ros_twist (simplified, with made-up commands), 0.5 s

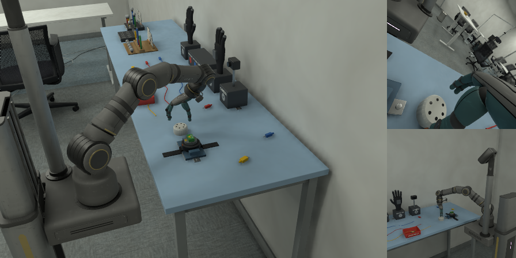R 419 288 67, 0 0 -100, -87 49 0, 70, tips 13 -2 105, 18 81 106, 3 80 105. Base. Camera 96 -962 795, 25 82 -52, 95 -31 -4

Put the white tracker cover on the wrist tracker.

twist: {linear: {x: 0.002, y: -0.001, z: -0.027}, angular: {x: 0.00, y: 0.00, z: 0.00}}
gripper: {position: 0.065}
thumb: {thumb_x: 0.000, thumb_y: 0.012, thumb_z: 0.000}
index: {index_x: 0.000, index_y: -0.006, index_z: 0.000}
middle: {middle_x: 0.000, middle_y: -0.004, middle_z: 0.000}
cmd_vel: {linear: {x: 0.000, y: 0.000}, angular: {z: 0.000}}
